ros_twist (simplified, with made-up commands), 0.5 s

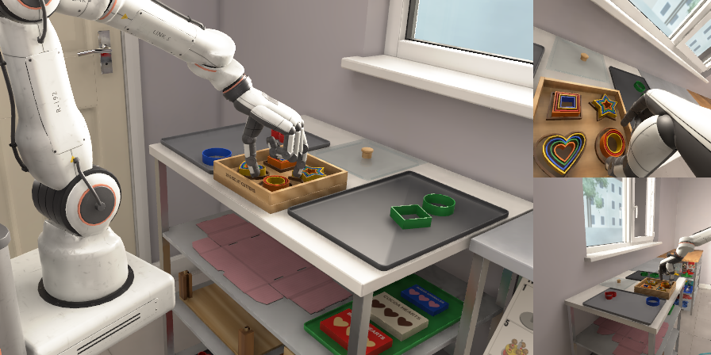R 490 -107 920, 2 -2 -100, 62 -79 3, 46, tips 21 20 177, 21 113 178, 9 61 105, -14 57 93, -30 56 84. Base. Camera -435 -804 1391, 72 57 -39, 63 -78 3

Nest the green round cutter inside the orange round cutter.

twist: {linear: {x: 0.074, y: -0.123, z: 0.023}, angular: {x: 0.02, y: 0.00, z: -0.18}}
gripper: {position: 0.046}
thumb: {thumb_x: 0.000, thumb_y: 0.000, thumb_z: 0.000}
index: {index_x: 0.000, index_y: 0.000, index_z: 0.000}
middle: {middle_x: 0.000, middle_y: 0.000, middle_z: 0.002}
ring: {ring_x: 0.000, ring_y: 0.000, ring_z: 0.002}
little: {little_x: 0.000, little_y: 0.000, little_z: 0.000}
cmd_vel: {linear: {x: 0.000, y: 0.000}, angular: {z: 0.000}}
